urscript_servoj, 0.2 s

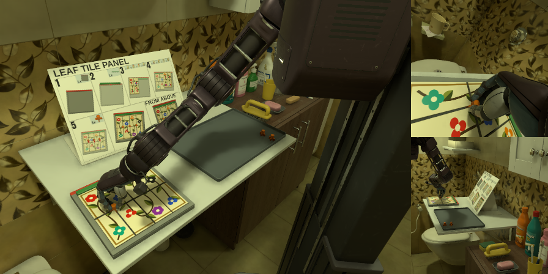R joints 31 14 -72 83 -4 -67 74, 462 25 36, 3 0 -100, 100 1 3, 7, tips 13 29 105, 20 47 105, 5 48 105, -8 35 50, -18 34 45. Torso joints 927. Base. Camera 229 502 577, 3 -83 -55, -100 -7 5
servoj([0.5342, 0.2423, -1.2651, 1.4414, -0.0679, -1.1637, 1.2924])
rq_move(234)
set_thumb([0.013, 0.029, 0.105])
set_index([0.020, 0.047, 0.105])
set_middle([0.005, 0.048, 0.105])
set_ring([-0.008, 0.035, 0.050])
set_little([-0.018, 0.034, 0.045])
set_torso([0.927])
set_base([0.000, 0.000, 0.0000])

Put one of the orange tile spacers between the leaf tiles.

rq_move(255)
set_thumb([0.013, 0.032, 0.104])
set_index([0.019, 0.044, 0.103])
set_middle([0.005, 0.047, 0.104])
set_ring([-0.008, 0.036, 0.049])
set_little([-0.017, 0.034, 0.045])
